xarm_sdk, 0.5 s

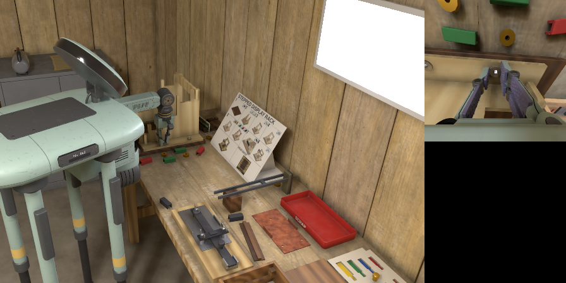R 665 310 54, 4 13 -99, -97 26 0, 21. Base. Camera -455 -1123 1051, 63 61 -48, 71 -70 4
arm.set_servo_cartesian([665.5, 309.9, 53.9, -180.0, 7.9, -104.8])
arm.set_gripper_position(151)
base.move(0.0, 0.0, 0.0)

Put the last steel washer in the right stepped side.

arm.set_servo_cartesian([666.4, 309.3, 53.8, -180.0, 7.9, -104.9])
arm.set_gripper_position(230)
base.move(0.1, 0.2, 0.0)
